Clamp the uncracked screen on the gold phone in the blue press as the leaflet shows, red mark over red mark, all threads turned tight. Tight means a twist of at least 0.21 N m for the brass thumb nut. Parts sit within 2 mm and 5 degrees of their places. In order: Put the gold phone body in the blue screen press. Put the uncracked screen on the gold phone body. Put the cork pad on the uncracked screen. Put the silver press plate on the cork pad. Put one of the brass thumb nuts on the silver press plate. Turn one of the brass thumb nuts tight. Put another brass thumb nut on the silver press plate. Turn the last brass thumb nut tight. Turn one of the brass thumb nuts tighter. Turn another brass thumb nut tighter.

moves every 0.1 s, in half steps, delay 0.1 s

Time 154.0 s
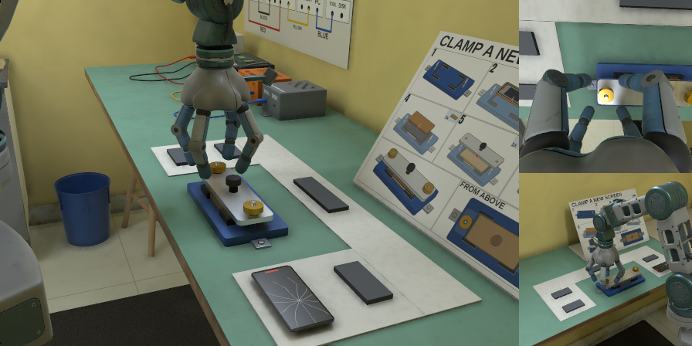C522 R483578461501600500464500407073t500453657i546500658m500546658r454500658e431480432

R504428491511490500500
R505430483515484500500
R503442477522478500500
R504454476524476499500
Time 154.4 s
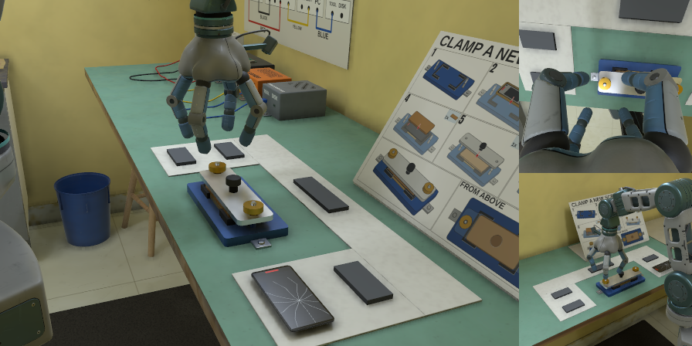C522 R483565459501600507470507405079t500451657i549500658m500549657r450500658e426476426

R504458474524474499500
R504460476526474500500
R504460476526476500500
R504462476523476501500
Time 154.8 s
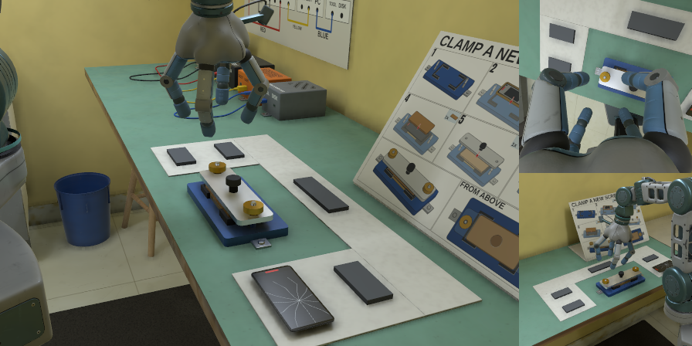C522 R483554454500597524488524404079t500451657i549500658m500549657r450500658e422474419

R503466477522478500500
R505474483519482501500
R505484487514488502500
R505494493508494501500
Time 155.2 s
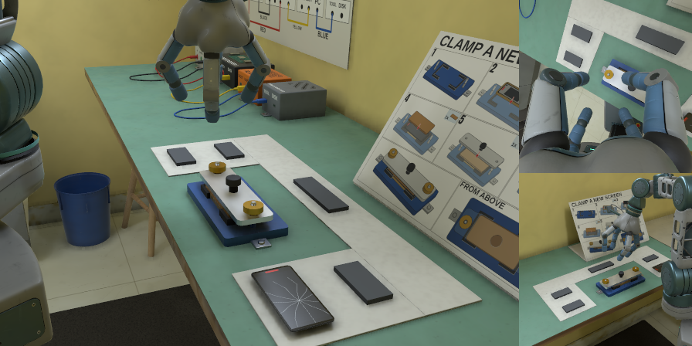C522 R483546450497592538503539408079t500451657i549500658m500549657r450500658e424473416

hold
R503504503501498503500
hold
hold
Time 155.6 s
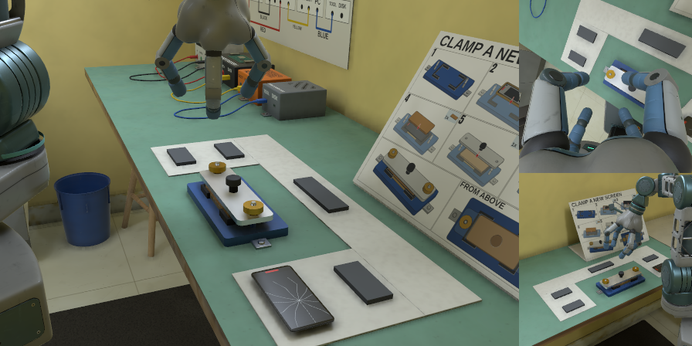C522 R482545449495591542506542409079t500451657i549500658m500549657r450500658e426473415

hold
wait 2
R504506502
hold
hold
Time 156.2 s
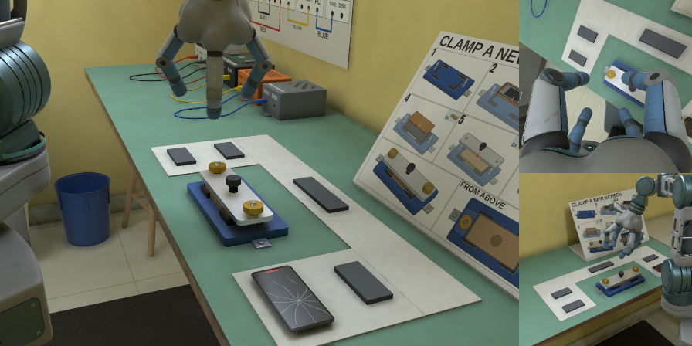C522 R483545449494591542506542409079t500451657i549500658m500549657r450500658e427473415

hold
hold
hold
hold
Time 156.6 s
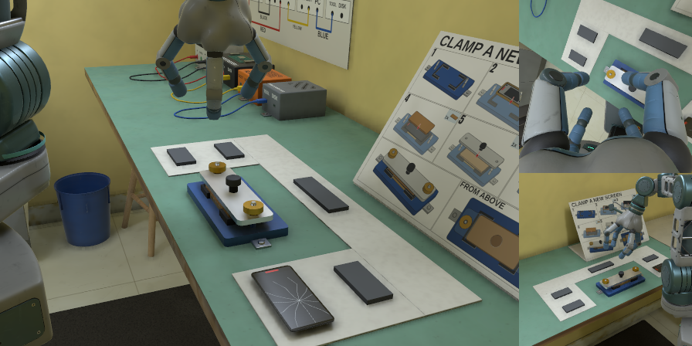C522 R483545449494591542506542409079t500451657i549500658m500549657r450500658e427474415

hold
hold
hold
hold
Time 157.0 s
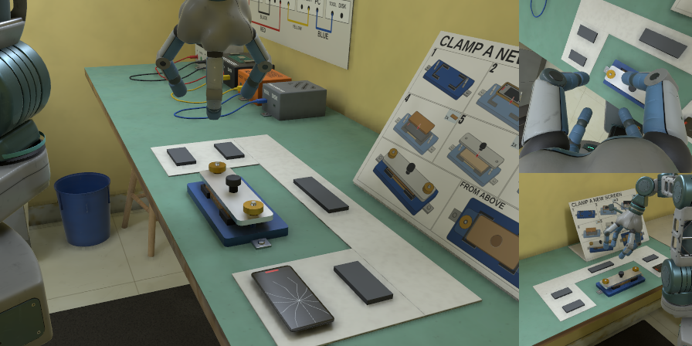C522 R483545449494591542506542409079t500451657i549500658m500549657r450500658e427474415

done
